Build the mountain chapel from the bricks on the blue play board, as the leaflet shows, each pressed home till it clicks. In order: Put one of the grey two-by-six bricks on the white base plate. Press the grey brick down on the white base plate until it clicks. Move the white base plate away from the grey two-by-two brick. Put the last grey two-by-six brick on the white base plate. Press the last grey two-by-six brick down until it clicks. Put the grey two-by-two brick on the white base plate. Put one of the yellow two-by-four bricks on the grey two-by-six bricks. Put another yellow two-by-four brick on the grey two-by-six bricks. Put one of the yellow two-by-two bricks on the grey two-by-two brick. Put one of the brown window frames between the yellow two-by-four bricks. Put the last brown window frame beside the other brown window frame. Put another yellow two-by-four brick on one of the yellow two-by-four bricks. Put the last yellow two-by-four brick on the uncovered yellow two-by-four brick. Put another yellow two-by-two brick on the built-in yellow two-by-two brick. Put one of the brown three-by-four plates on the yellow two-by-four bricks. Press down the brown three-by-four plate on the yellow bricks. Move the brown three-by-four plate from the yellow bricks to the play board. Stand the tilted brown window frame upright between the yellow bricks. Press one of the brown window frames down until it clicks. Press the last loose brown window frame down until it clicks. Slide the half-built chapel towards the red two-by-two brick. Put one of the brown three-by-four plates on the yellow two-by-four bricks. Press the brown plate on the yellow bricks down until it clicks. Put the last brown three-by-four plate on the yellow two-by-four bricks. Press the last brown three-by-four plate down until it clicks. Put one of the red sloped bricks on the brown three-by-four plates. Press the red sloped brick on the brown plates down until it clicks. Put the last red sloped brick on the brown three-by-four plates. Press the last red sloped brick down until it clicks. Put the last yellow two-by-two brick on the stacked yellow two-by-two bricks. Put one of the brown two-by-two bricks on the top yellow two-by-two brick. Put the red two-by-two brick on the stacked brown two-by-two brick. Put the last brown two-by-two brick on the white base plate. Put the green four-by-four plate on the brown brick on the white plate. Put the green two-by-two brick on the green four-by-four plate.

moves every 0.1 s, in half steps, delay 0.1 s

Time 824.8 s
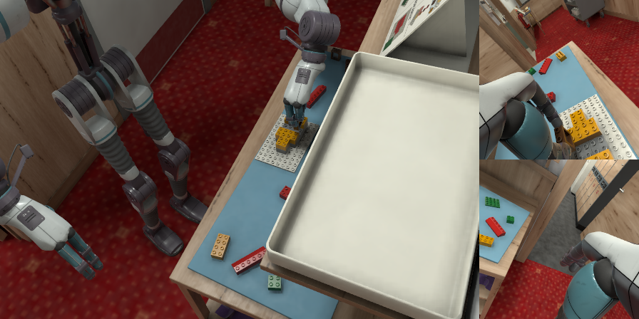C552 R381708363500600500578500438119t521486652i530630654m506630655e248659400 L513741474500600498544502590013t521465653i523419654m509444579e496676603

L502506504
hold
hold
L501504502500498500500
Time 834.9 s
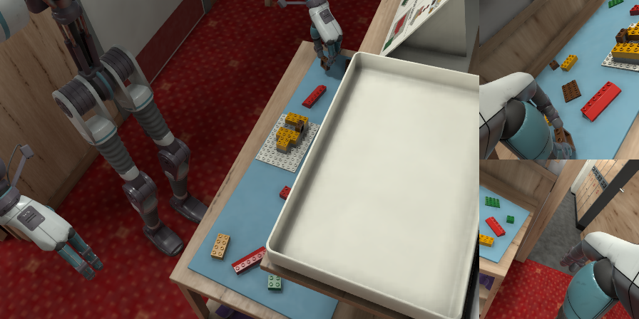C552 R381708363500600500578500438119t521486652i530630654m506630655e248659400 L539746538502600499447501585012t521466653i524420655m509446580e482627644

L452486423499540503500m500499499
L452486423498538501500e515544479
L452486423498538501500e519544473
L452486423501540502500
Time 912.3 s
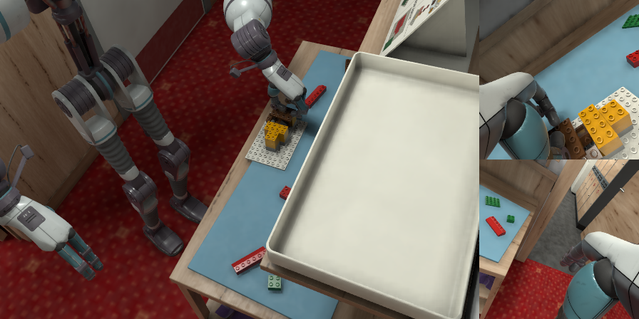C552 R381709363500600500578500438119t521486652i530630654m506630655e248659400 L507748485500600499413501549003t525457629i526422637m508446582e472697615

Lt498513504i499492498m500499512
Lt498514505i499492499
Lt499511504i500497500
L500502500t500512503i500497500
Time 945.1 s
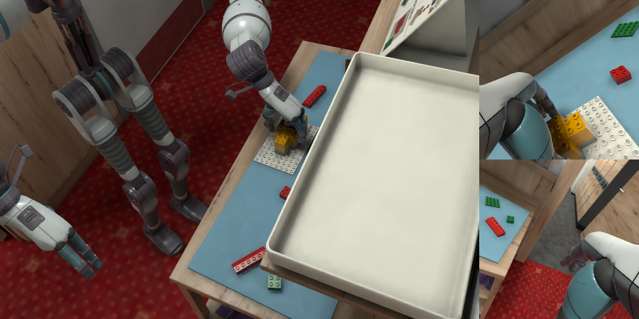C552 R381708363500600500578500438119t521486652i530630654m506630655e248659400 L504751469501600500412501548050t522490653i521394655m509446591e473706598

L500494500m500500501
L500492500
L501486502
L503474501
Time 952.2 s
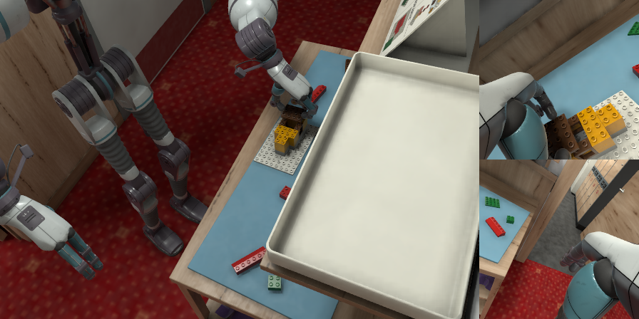C552 R381708363500600500578500438119t521486652i530630654m506630655e248659400 L510744481500600499412500547033t523479638i524406639m509446585e476696610

Lt501487497i502513496
L500502500501502502500
L500506500497502503500t501485497i502514496m500499499
L501510502492502506500
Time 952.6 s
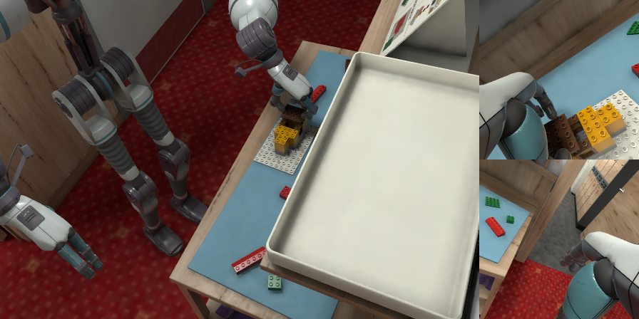C552 R381708363500600500578500438119t521486652i530630654m506630655e248659400 L510744481499600499412500548033t523479639i524406639m509445583e476696610

L502512504490504507500t501484496i502515495m500499498
L503510503490504507500
L503510503493502505500t501483496i502517495m500500498
L501508502
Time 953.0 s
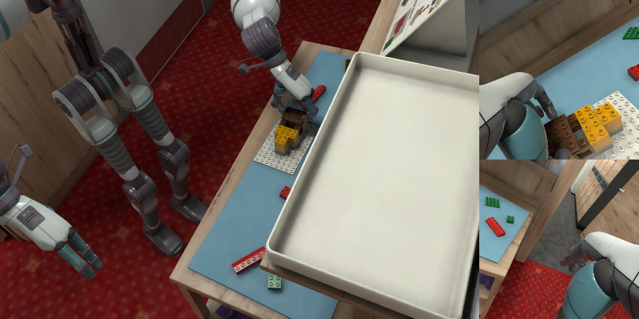C552 R381708363500600500578500438119t521486652i530630654m506630655e248659400 L511747481494600492414499550033t523479639i524406639m509444581e475694614

L499508498498500501500t501482495i502518494
L499508498
L498510501
L498512501t501481495i503518494m500500499
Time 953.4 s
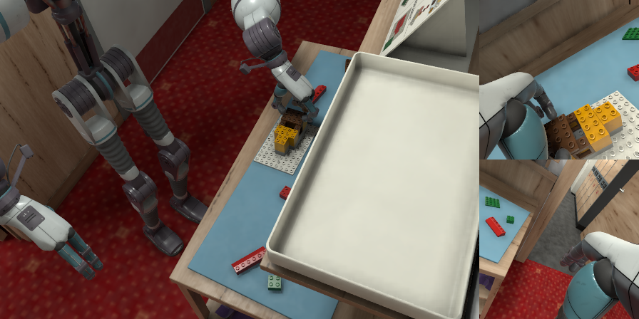C552 R381708363500600500578500438119t521486652i530630654m506630655e248659400 L511747481494599492414499550033t523479639i524406639m509445580e475694614

L500512500
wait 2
L498504501t500490498i501509498
L498498501t500499500i500500501
L500496500t500501501i500500501
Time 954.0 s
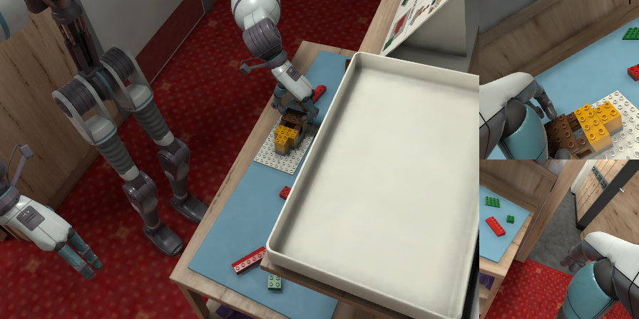C552 R381709363500600500578500438119t521486652i530630654m506630655e248659400 L511748481494599492414499550033t523479639i524406639m509445579e475694614

L500494500t499501502i500499502
L500490500t498502503i499498503
L498488501t499504506i498496506m500501505
L500480500t499506510i498493511m500500507
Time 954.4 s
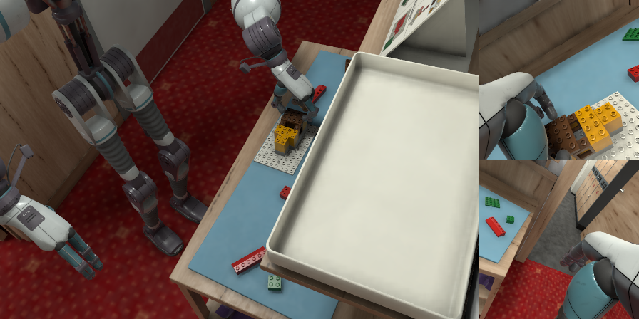C552 R381708363500600500578500438119t521486652i530630654m506630655e248659400 L510746481494599492414499550036t522481641i523404642m509445579e475694614

L502472499t500507510i499491511m500500507
L504472498501500497500t502505507m500500507
L507478495t501503503i500497503m500501506
L517486489501500493500m500501505
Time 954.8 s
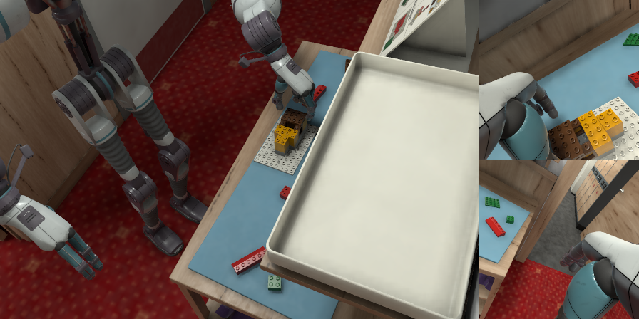C552 R381708363500600500578500438119t521486652i530630654m506630655e248659400 L511741481495600492414500550048t522489652i522395654m509445588e476693614

L527492482503500488500m500500503
L532498478505500485500t499501500
L532500478502500484500
L525504483502500488500e505508481
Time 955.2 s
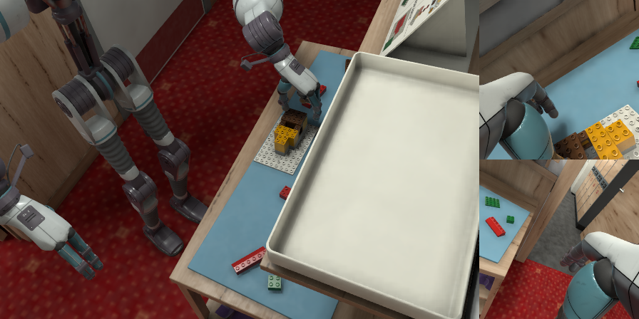C552 R381708363500600500578500438119t521486652i530630654m506630655e248659400 L516739478502600494414505550050t522490653i521394655m509446593e478695609

L515508489501500491500e503504488
L507512497
L500518500
L500516500
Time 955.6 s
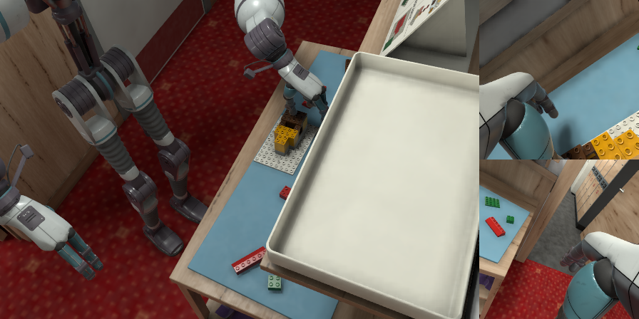C552 R381708363500600500578500438119t521486652i530630654m506630655e248659400 L520741475509599495414510550050t521490653i521394655m509446593e478696607

L500520500
L501526502
L501530502
L501534502
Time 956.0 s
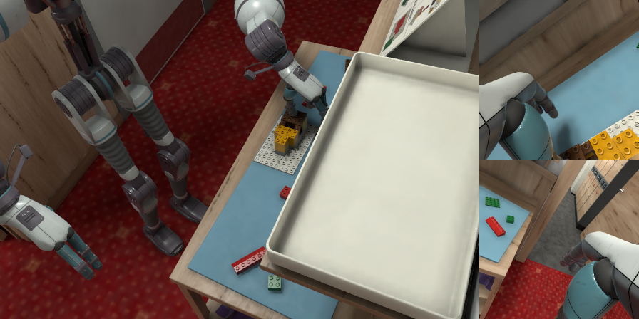C552 R381708363500600500578500438119t521486652i530630654m506630655e248659400 L520742475508600495414509550050t520490653i521394655m509446593e478696606

L501540502
L501542502t503501501
L502546504
L502548504
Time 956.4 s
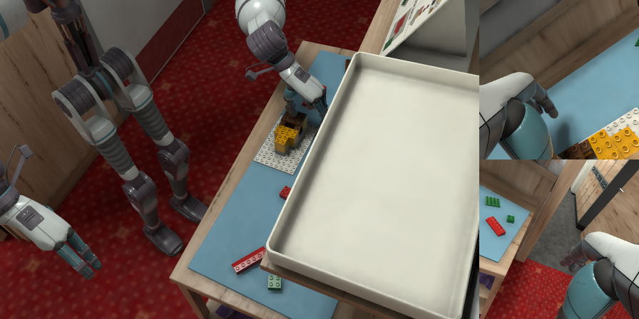C552 R381709363500600500578500438119t521486652i530630654m506630655e248659400 L520742475506600496414507551049t519489652i521394655m509446593e479697605

L503544503t504503502
L503534503
L503520503495498489500
L503506501t504505501
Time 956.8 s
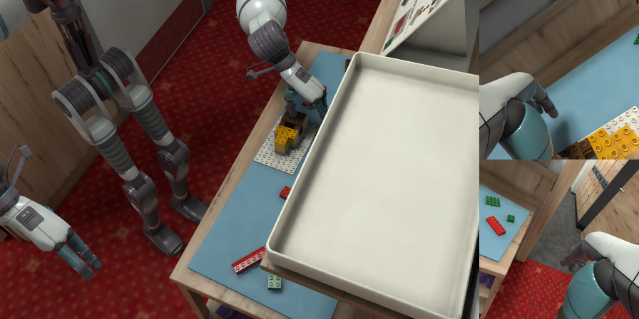C552 R381709363500600500578500438119t521486652i530630654m506630655e248659400 L520742475504600497414505551047t520488653i521394655m509446593e479696605

L502494499
L500488500t503505500
L500486500
L498492501t498499499
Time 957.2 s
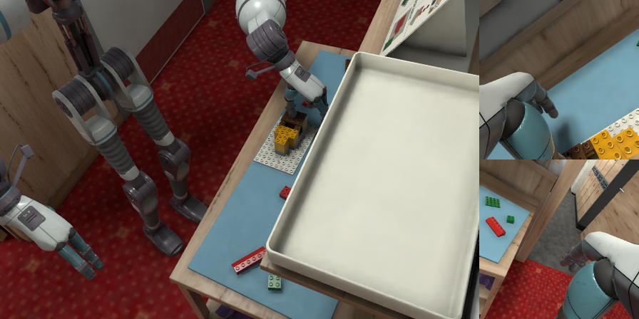C552 R382708363500600500578500438119t521486652i530630654m506630655e248659400 L520741475507600496414508550052t524492654i521394655m509446593e478697606

hold
hold
Lt499499500
hold
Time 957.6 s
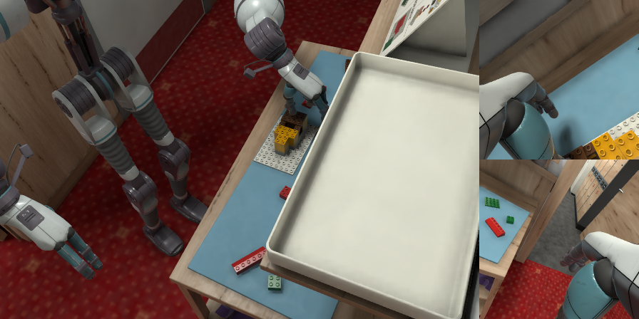C552 R381708363500600500578500438119t521486652i530630654m506630655e248659400 L520740475509599495414510550051t522491653i521394655m509446593e478697606

hold
hold
L498504501
hold
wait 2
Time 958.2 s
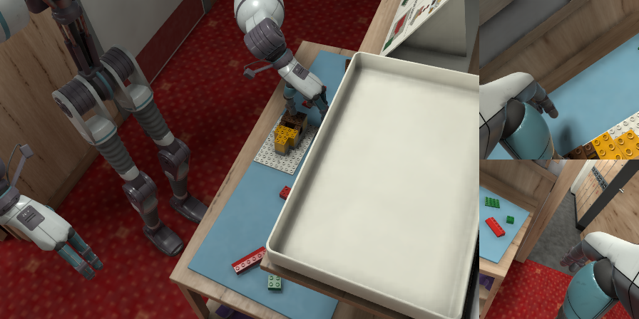C552 R381708363500600500578500438119t521486652i530630654m506630655e248659400 L520740475509599495414510550050t522490653i521394655m509446593e478697606

L510502518500508500500t500498499i500502499
L522504536503516501500t500498500i500502500e516450548
L537506556503524501500t500488500i501511500m500500497
L544510568503532501500t500499499i500501499m499500500
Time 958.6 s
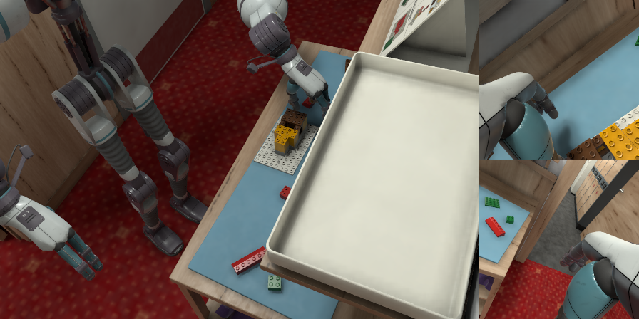C552 R381708363500600500578500438119t521486652i530630654m506630655e248659400 L525740482509600496420510559044t522486653i522398655m509446592e481688615

L548514577503536503500t498501499m500500501
L551514580503536503500
L551514580503536503500t499502500
L551516580502536504500
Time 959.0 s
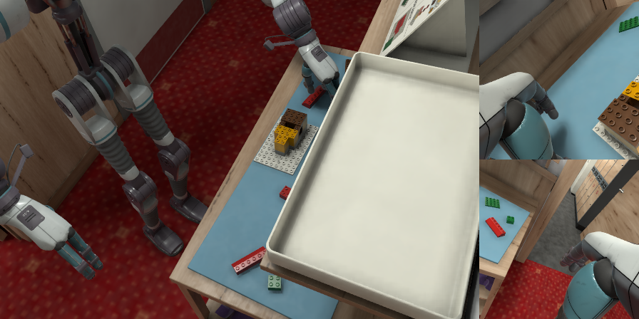C552 R381708363500600500578500438119t521486652i530630654m506630655e248659400 L534743496507600497436507577045t520487652i522397653m509446593e483672626

L552514578502536504500t501500500
L552514576502534504500t500500499
L548512573502532504500
L545512570502530504500
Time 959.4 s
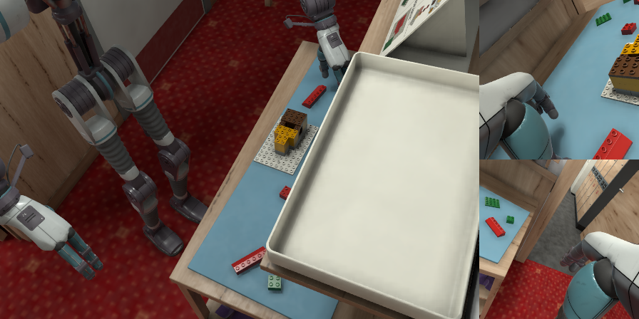C552 R381708363500600500578500438119t521486652i530630654m506630655e248659400 L544746513505600498458504591046t521487652i522396653m509446593e486654634

L546512567501530502500
L546514567503532501500t500500501
L544514568503532503500
L546514572502534504500
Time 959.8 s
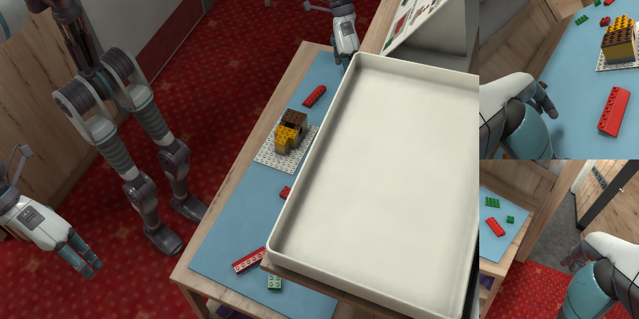C552 R381708363500600500578500438119t521486652i530630654m506630655e248659400 L554748528504600499480502598046t521488652i522396653m509446593e486648635

L549514575502536504500
L551514574502536504500
L547516569503534503500
L539516557503528501500
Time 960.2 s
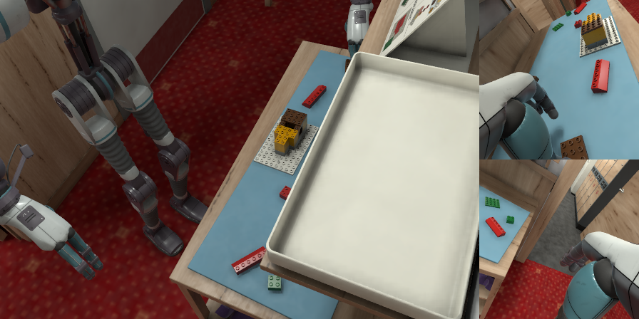C552 R381708363500600500578500438119t521486652i530630654m506630655e248659400 L565752546501600499509501600046t521487653i522396653m509446593e487655632

L528512540503520501500
L513508521
hold
hold
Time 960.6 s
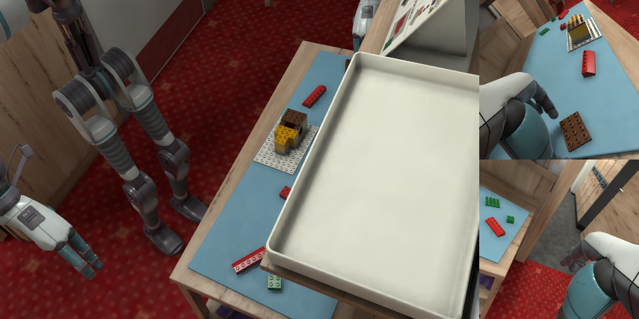C552 R381708363500600500578500438119t521486652i530630654m506630655e248659400 L569753551500600499518501598046t521487653i522396653m509446593e488659628

hold
hold
hold
L500498500
L500498500
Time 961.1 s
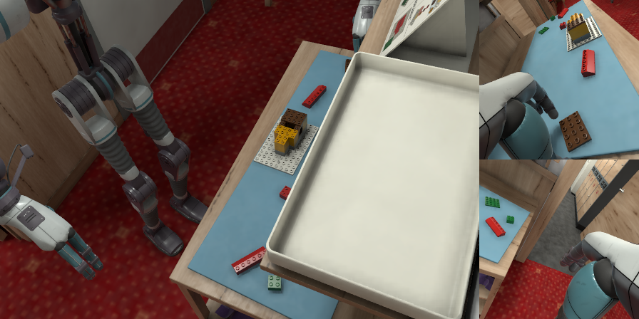C552 R381708363500600500578500438119t521486652i530630654m506630655e248659400 L568753551500600500518500598046t521487653i522396653m509446593e488659628

hold
hold
L490508491
L478516483e499496503
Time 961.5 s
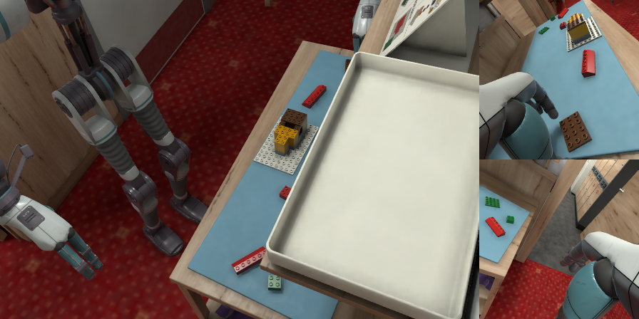C552 R381708363500600500578500438119t521486652i530630654m506630655e248659400 L568754550500600500518500598046t521487653i522396653m509446593e488659629

L473526481
L479530485
L485534491501500502500
L497526497
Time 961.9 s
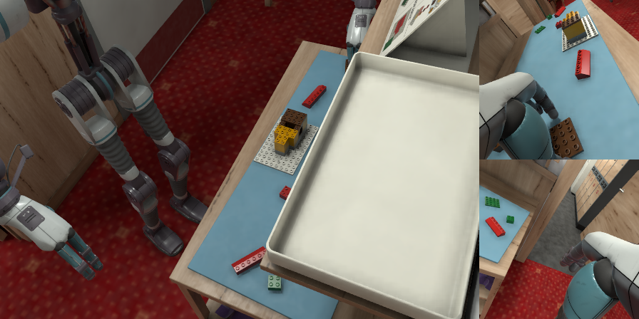C552 R381708363500600500578500438119t521486652i530630654m506630655e248659400 L563760547500600500518500598046t521487653i522396653m509446593e488660628

L502514499
hold
hold
L500512500501500497500t501500499i500502497
L499522498t501496493i501505491
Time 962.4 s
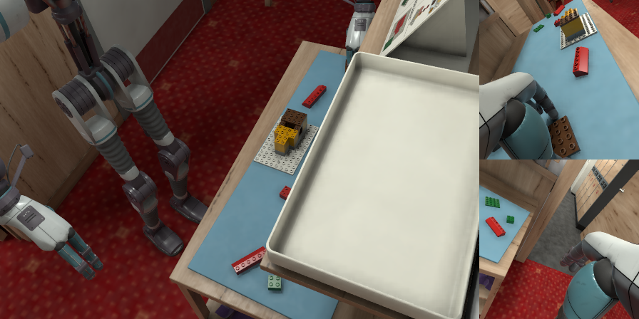C552 R381708363500600500578500438119t521486652i530630654m506630655e248659400 L563762547500600500518500598046t521488653i522397653m509446593e487662627

L500526500t502496495i502508487
L500526500t501499502i503512486
Lt501498503i500503498
Lt501487497i499503505m500500498
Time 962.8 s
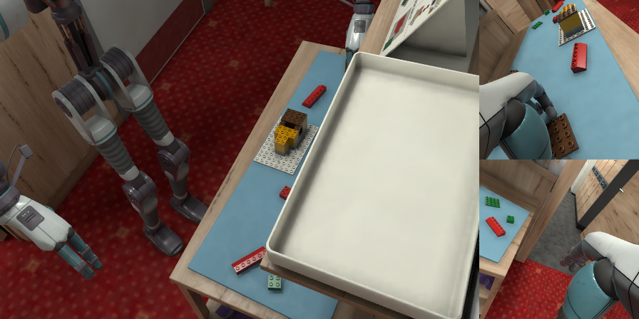C552 R381708363500600500578500438119t521486652i530630654m506630655e248659400 L564763548501600501518498598042t521488648i524406640m509446593e487663627

Lt503476491i501510501m500501496
Lt505470488i503518495
Lt505470490m500500496
L495510489t504474492i501511497m500500496
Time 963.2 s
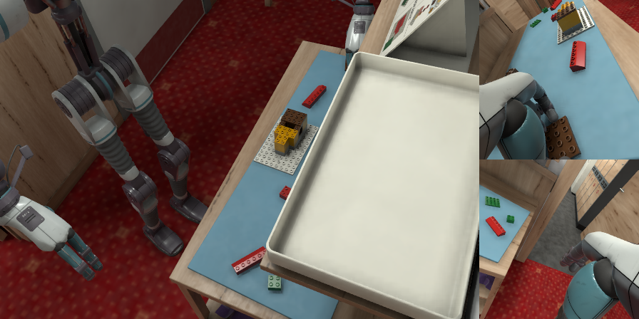C552 R381709363500600500578500438119t521486652i530630654m506630655e248659400 L564764549501600503518497598035t520485646i524412641m509446590e487663627

L490496482496496502500t504475492m500500496
L484478472496490502500m500500496
L469462452496480502500m500500496
L453456435498472501500t505477495i501509497m500500496
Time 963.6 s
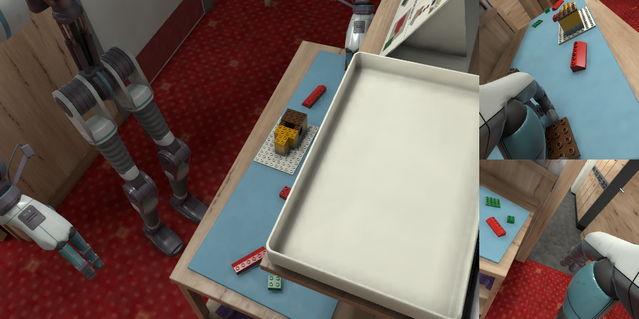C552 R382708363500600500578500438119t521486652i530630654m506630655e248659400 L563763547501600501515498599033t518484644i524414641m509446585e487661629

L441466434500466500500t503487490i503512489m500500496
L441468427498462501500t502492489i502508491m500499497
L517510519500510500500t500518499i499491500m500500512
R503500501 Lt499519501m500500513
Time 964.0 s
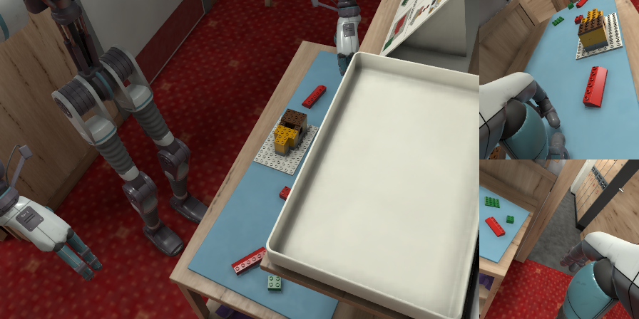C552 R381708363500600500578500438119t521486652i530630654m506630655e248659400 L551754532501600502492498600000t525455630i528429630m509446580e486654633

Lt499512502i498489504
Lt500497499
L498498501500500500500t501494498i501504498m500500499
L499498503t501495499i501506499m500500498
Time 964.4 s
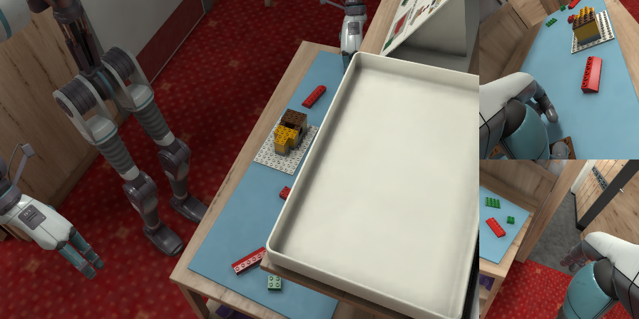C552 R382708363500600500578500438119t521486652i530630654m506630655e248659400 L558758539501600501503499600019t524470633i525416635m509446593e486656632

L508494514500504500500t500501508i499499507
L520488526498508501500t498513517i497489514m500500501
L532484539499512503500t497520518i496481516m500500502
L534486544499514503500
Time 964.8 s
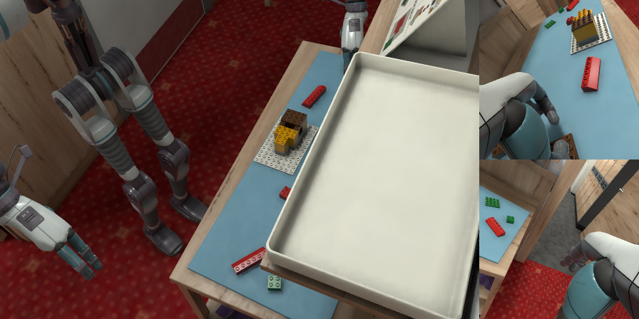C552 R381708363500600500578500438119t521486652i530630654m506630655e248659400 L559756541501600501506499600020t524471641i525415642m509446591e486656632

L530486540498512501500i498489505
L521490530500508500500
L511494515t500501500
L503498503
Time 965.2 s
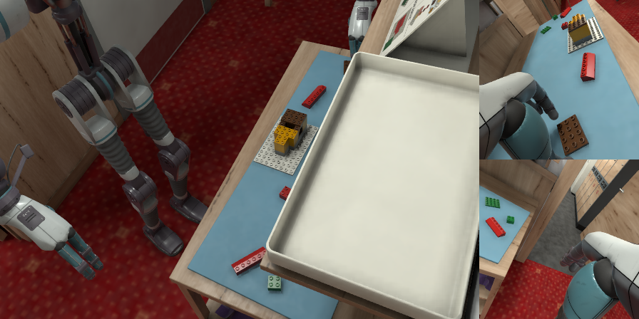C552 R381708363500600500578500438119t521486652i530630654m506630655e248659400 L566753550500600500515500599044t522486652i521397653m509446593e487657631

hold
hold
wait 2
L501500497
hold
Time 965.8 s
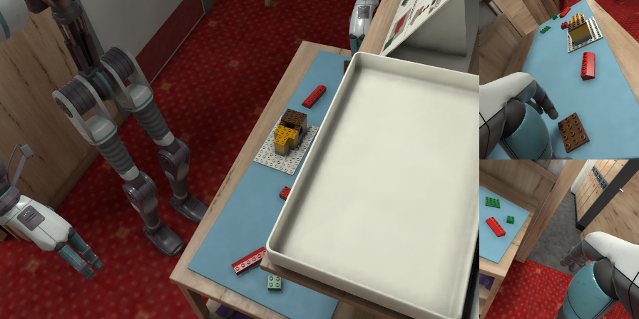C552 R381708363500600500578500438119t521486652i530630654m506630655e248659400 L566752550500600500515500599045t522487652i521397653m509446593e487656631

hold
hold
L490510491
L481520482
L478530479
